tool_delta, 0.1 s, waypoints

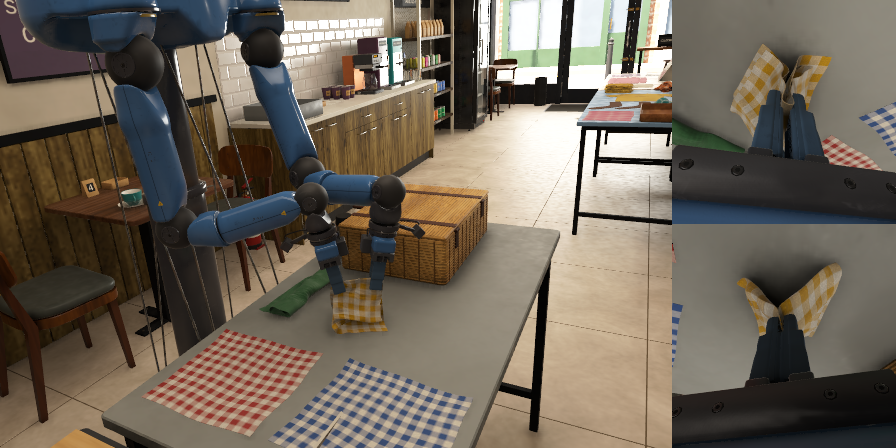R -36 555 1084, 20 98 -1, -7 3 100, 3. L 51 555 1092, -19 98 -5, 7 -4 -100, 10. Base. Camera 1451, -3 34 94, 100 7 0

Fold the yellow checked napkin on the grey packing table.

R484493476501499490502 L506495472495501491496 B499500500
